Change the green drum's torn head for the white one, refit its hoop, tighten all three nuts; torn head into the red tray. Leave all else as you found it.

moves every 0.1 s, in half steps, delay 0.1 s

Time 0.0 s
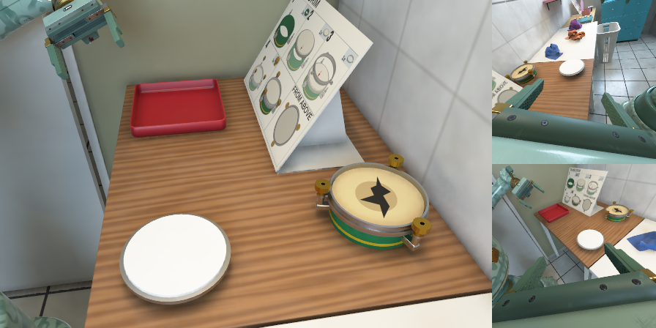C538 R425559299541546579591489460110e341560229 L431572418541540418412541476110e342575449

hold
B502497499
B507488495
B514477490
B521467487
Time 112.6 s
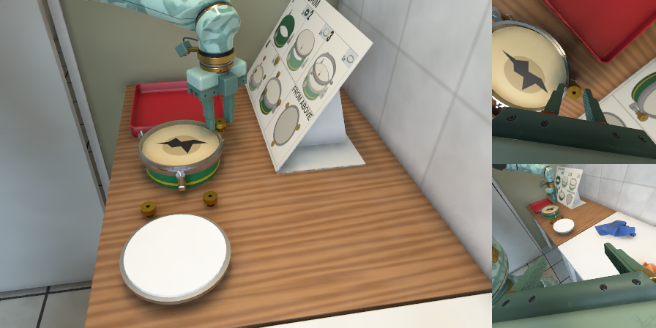C538 R449559243536546581593489465110e369560169 L488611422500600500588500548037e422529406

L498498501501606502500
L497500500501604502500
L499500498500606500500
L500498500500606503500
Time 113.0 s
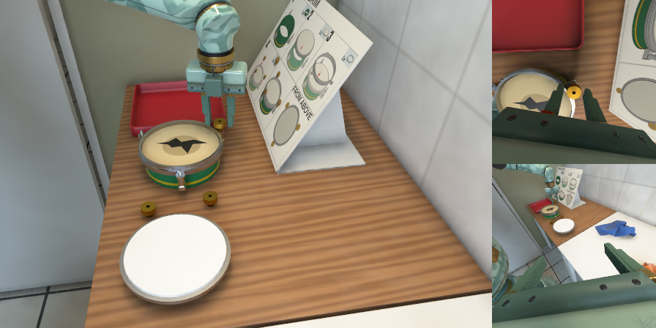C538 R449559243536546581593489465110e369560169 L487611422500600500595500470037e422528407

L500498500501606502500
L500500500501606502500
L498500501501604502500
L500498500501604502500
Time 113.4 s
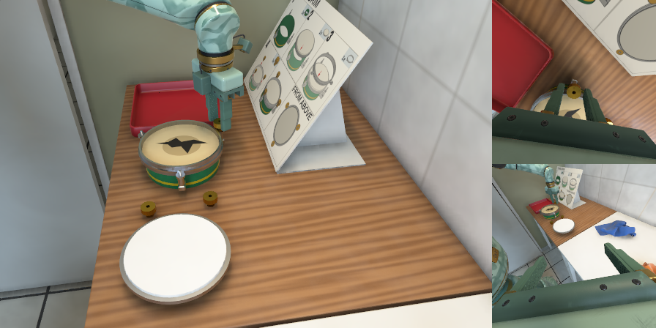C538 R449559243536546581593489465110e369560169 L488611422500600500544500410037e423528407

L500498500501606502500
L500500500501604502500
L498500501500606503500
L497498500500606503500
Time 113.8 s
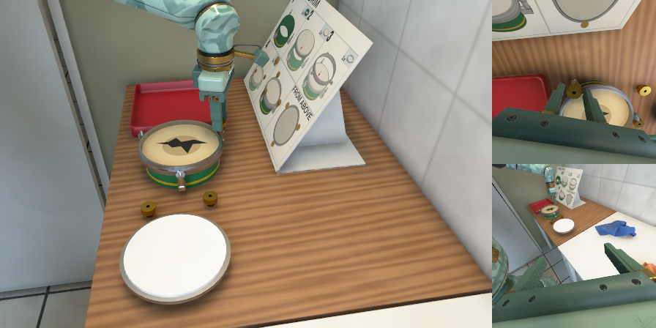C538 R449559243536546581593489465110e369560169 L488611422500600501466501406037e423527406

L499498498500606500500
L500498500500604500500
L500500500501604502500
L500500500501606502500
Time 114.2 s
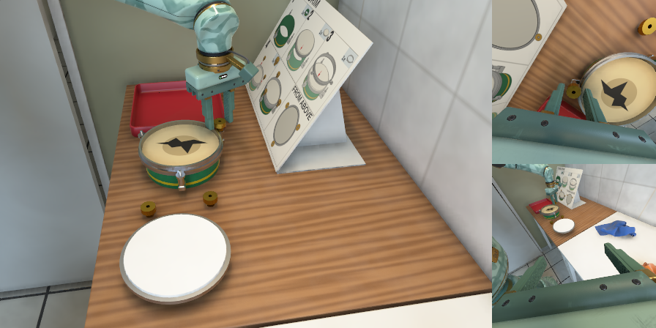C538 R449559243536546581593489465110e369560169 L487610422501600500409501459037e423526407

L499500498501606502500
L498498501501606502500
L498498501501600502500
L500500500501562502500
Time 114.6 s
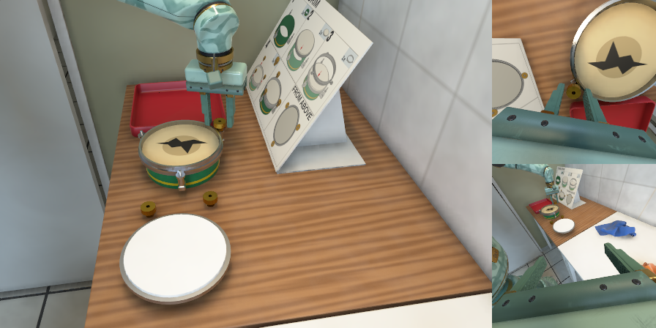C538 R449559243536546581593489465110e369560169 L487611422501600500407501537037e423526407

hold
hold
L497498500500500500500
hold
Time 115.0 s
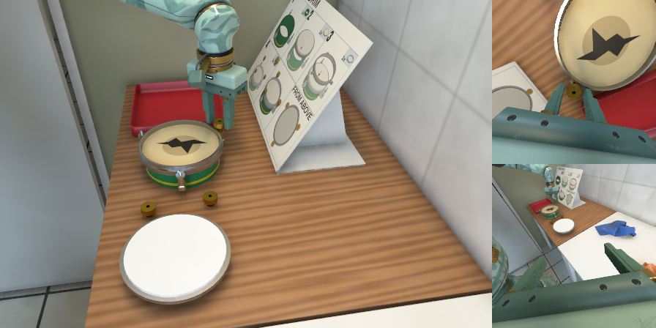C538 R449559243536546581593489465110e369560169 L487611422500600500415500553037e423526407

hold
L500500500500500500479
hold
hold
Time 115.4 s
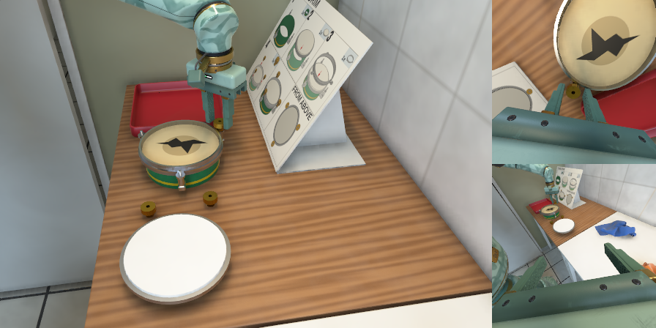C538 R449559243536546581593489465110e369560169 L487611422501600500416500554025e423526407

hold
L500500500500492500500
L500500500500454500500
L500500500499416498500
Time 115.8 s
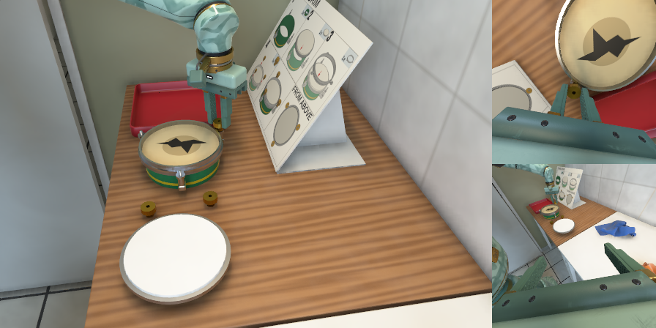C538 R449559243536546581593489465110e369560169 L487611422500600500409500541024e423526407

L500500500499398498500
L500500500499396498500
L500500500497394497500
L500500500499392496500
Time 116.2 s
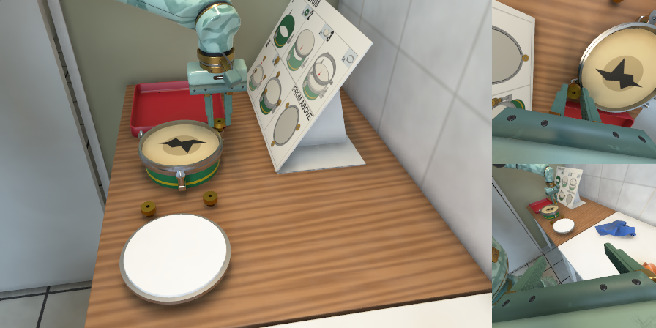C538 R449559243536546581593489465110e369560169 L487611422500600500407500464024e423527406

L500500500500394497500
L500498500500396497500
L500498500500394497500
L500500500500394497500e498496501
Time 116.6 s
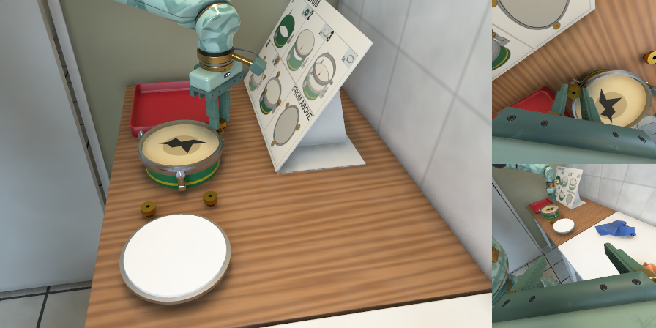C538 R449559243536546581593489465110e369560169 L487610422500600500462500408024e423527407

L499498498500394497500
L499498498499396498500
L500498500499394498500
L500498500499392498500
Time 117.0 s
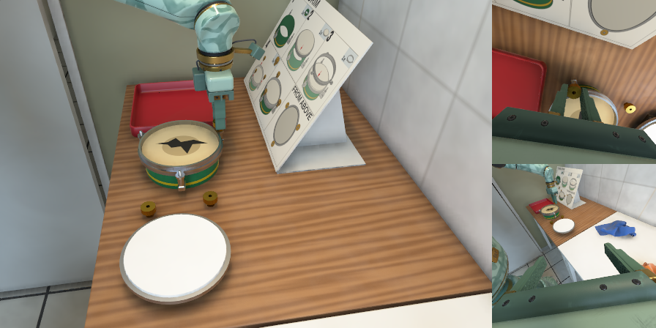C538 R449559243536546581593489465110e369560169 L487610422500600500540500408024e423527407

L500498500499394498500
L500498500500396497500
L500498500499394496500
L500498500497394497500
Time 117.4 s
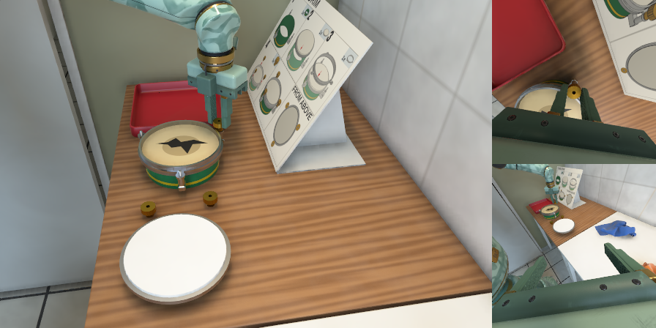C538 R449559243536546581593489465110e369560169 L487610422500600500594500466024e422528407

L500500500499394498500
L499500498500396497500
L499500498500394497500
L500500500499394498500
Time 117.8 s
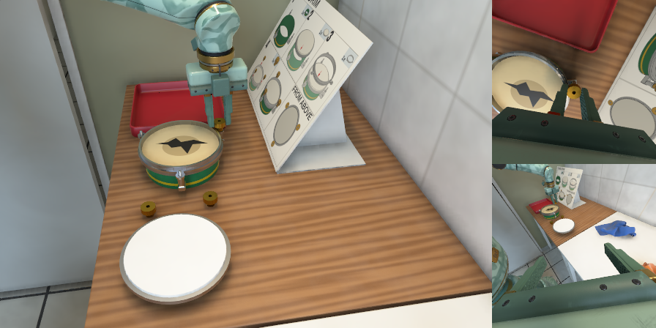C538 R449559243536546581593489465110e369560169 L487610422500600500590500544024e422528407

L500500500497396497500
L500500500499394496500
L500498500500394497500
L500498500499402498500
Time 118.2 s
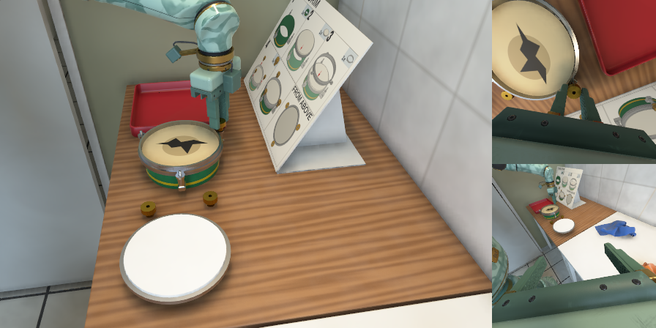C538 R449559243536546581593489465110e369560169 L487610422500600500531500595024e421529407

L500500500499438498500
hold
hold
L500500500500500500500
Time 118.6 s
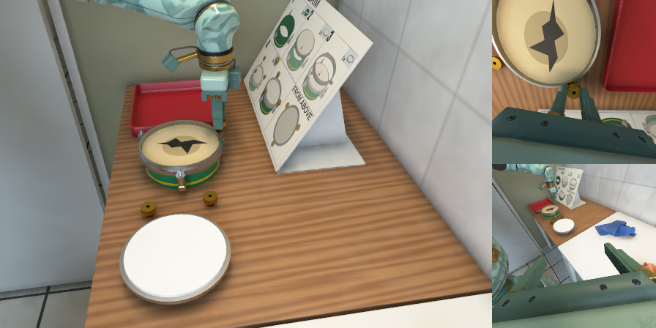C538 R449559243536546581593489465110e369560169 L487610422500600500504500600024e421530407

L500500500500500500512
hold
hold
hold
L497498500500508500500
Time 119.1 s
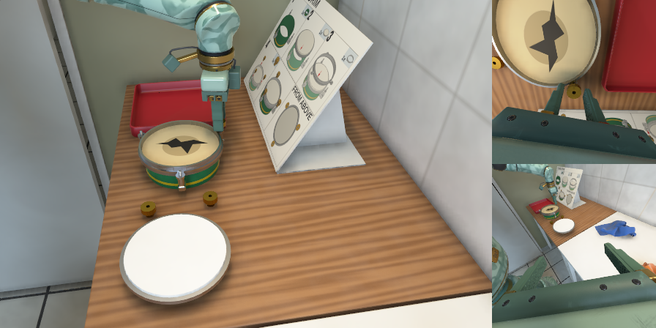C538 R449559243536546581593489465110e369560169 L488610422500600500504500600036e421530407

L498498501500544500500
L500498500501584502500
L500500500501602502500
L500500500501606502500
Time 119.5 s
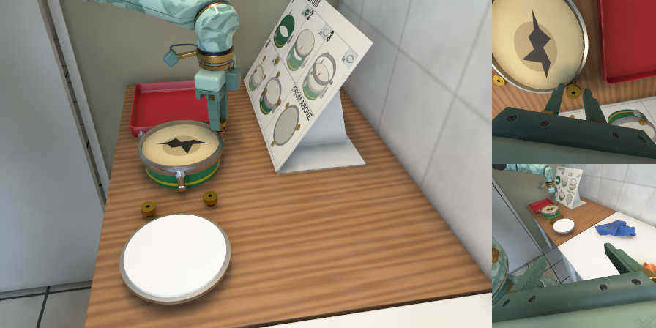C538 R449559243536546581593489465110e369560169 L487610422500600500545500589036e421529407

L500498500501606502500
L500498500501606502500
L500498500501604502500
L500498500501606502500
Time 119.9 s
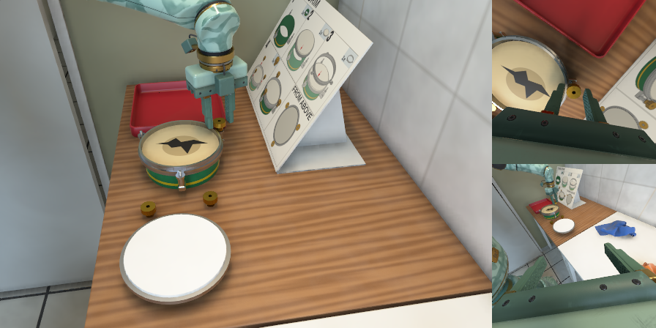C538 R449559243536546581593489465110e369560169 L487610422500600500596500529036e422528407

L500500500501606502500
L497500500501606502500
L497498500501606502500
L500498500500606503500
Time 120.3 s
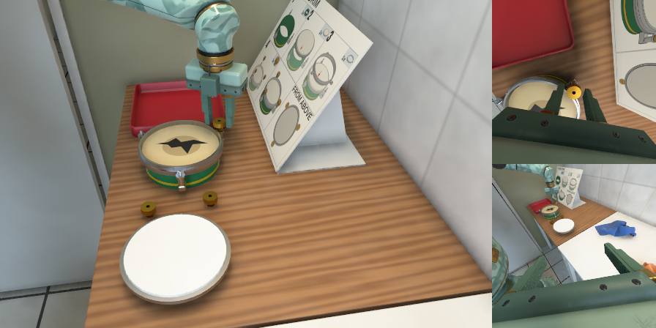C538 R449559243536546581593489465110e369560169 L487610422500600501587500451036e422528407

L500500500500604503500
L500500500501606502500
L500498500500606500500
L500498500500606500500
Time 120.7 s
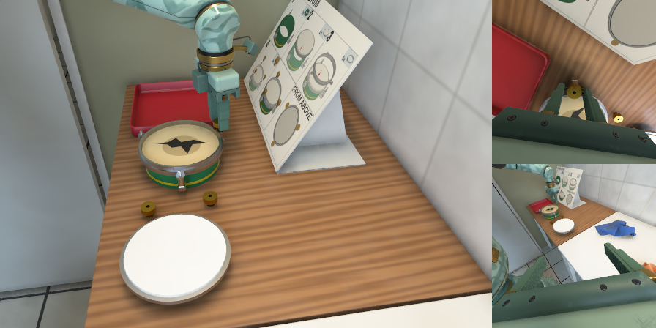C538 R449559243536546581593489465110e369560169 L487610422500600500525500403036e422527407

L498500501501604502500
L500500500501604502500
L500498500501606502500
L500498500501604502500
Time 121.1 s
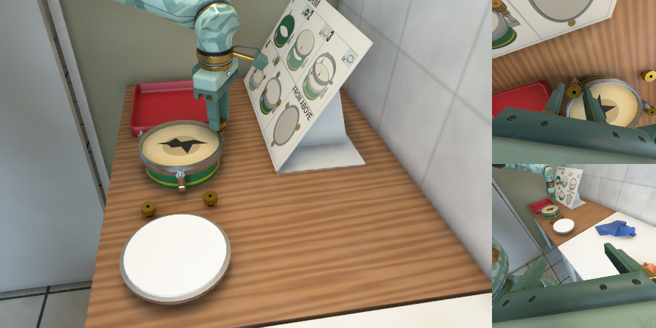C538 R449559243536546581593489465110e369560169 L487610422500600500447500415036e422527407

L500498500501604502500
L499500498501604502500
L497500500500606503500
L498500501500606503500
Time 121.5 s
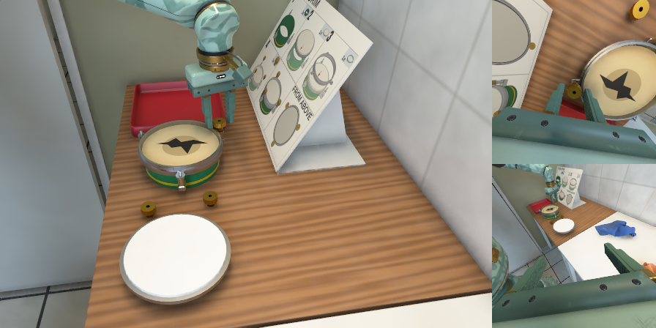C538 R449559243536546581593489465110e369560169 L487610422500600500402500479036e422526407

L500498500501606502500
L500498500501596502500
L500498500501562502500
hold
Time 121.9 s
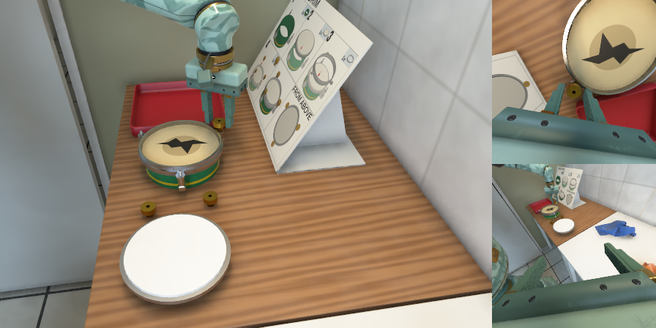C538 R449559243536546581593489465110e369560169 L487610422500600500413500550036e423526407

hold
hold
L498500501500500500479
hold
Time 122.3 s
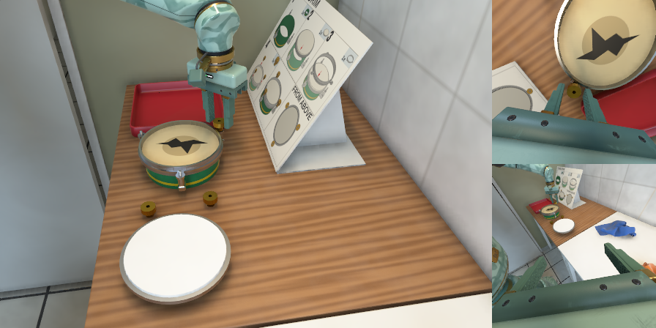C538 R449559243536546581593489465110e369560169 L487610422500600500416500554034e423526407

hold
hold
L499500498499476498500
L499500498499432498500
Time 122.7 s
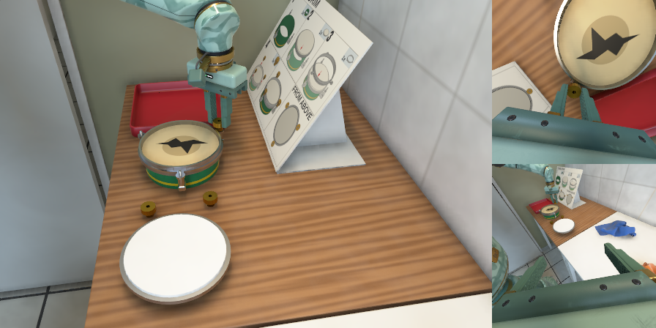C538 R449559243536546581593489465110e369560169 L487610422500600500412500547024e423526407

L499498498499404498500
L499498498499396498500
L500498500499396498500
L500498500499394496500e500496503
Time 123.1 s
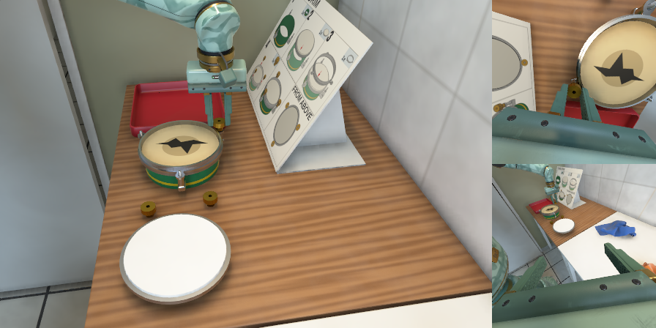C538 R449559243536546581593489465110e369560169 L487610422499600500404499474024e423527407

L500498500499394496500
L500500500500394497500
L500500500500394497500
L500498500500396497500
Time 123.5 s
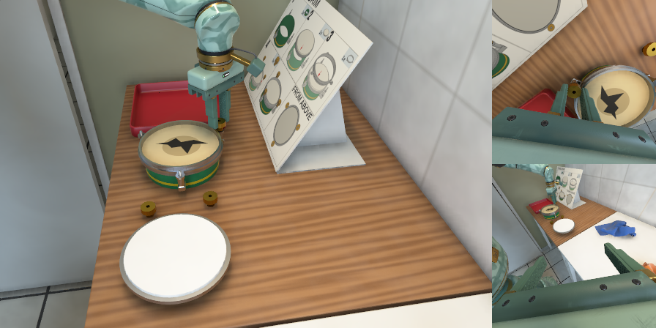C538 R449559243536546581593489465110e369560169 L487610422500600500452500412024e423526407

L500498500500394497500
L501498502500394497500
L501498502500394497500
L500498500500396497500
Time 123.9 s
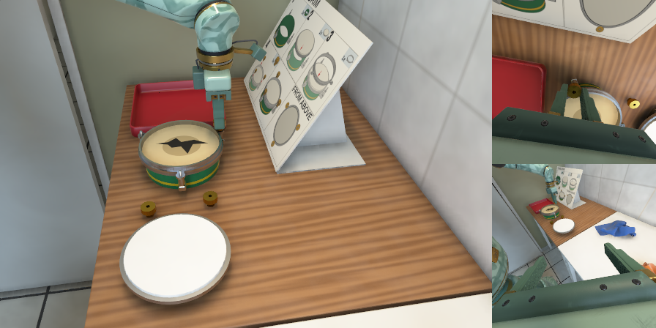C538 R449559243536546581593489465110e369560169 L487610422500600500531500405024e422527407

L500498500499394498500
L500498500499394498500
L499498498497394497500
L499498498499394496500
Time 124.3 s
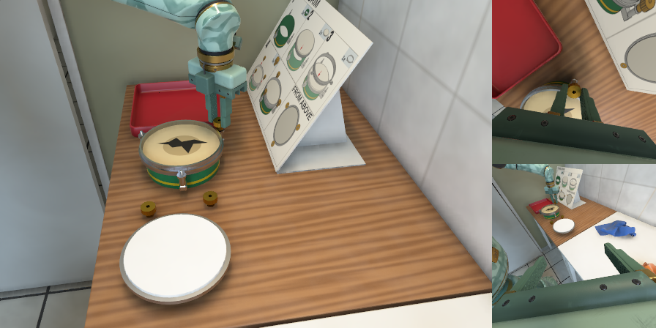C538 R449559243536546581593489465110e369560169 L487610422500600500590500456024e422528407

L499500498499394498500
L499500498499396498500
L500498500499394498500
L500498500500394497500
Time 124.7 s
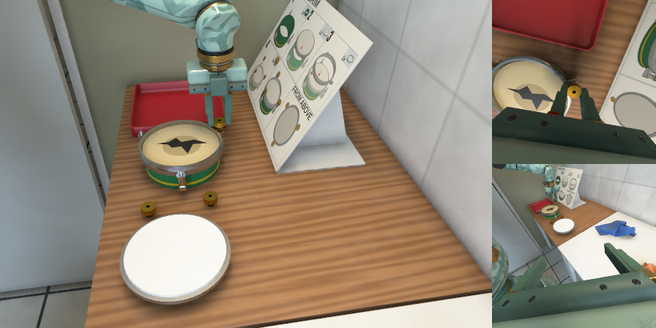C538 R449559243536546581593489465110e369560169 L487610422499600500594501535024e422528407

L499498498499394496500
L499500498499396496500
L498500501499394498500
L500498500499394498500
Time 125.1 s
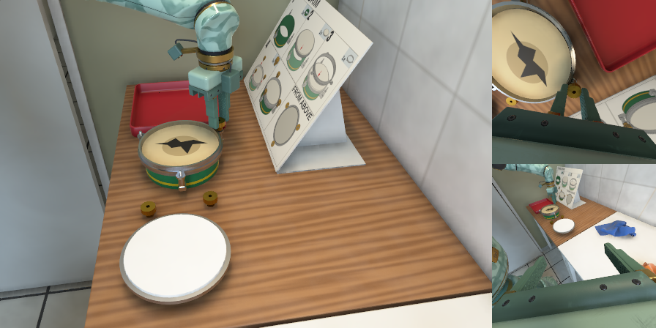C538 R449559243536546581593489465110e369560169 L487610422500600500540500592024e421529407

L500498500500418497500
L500500500499462498500
hold
L500498500500500500500
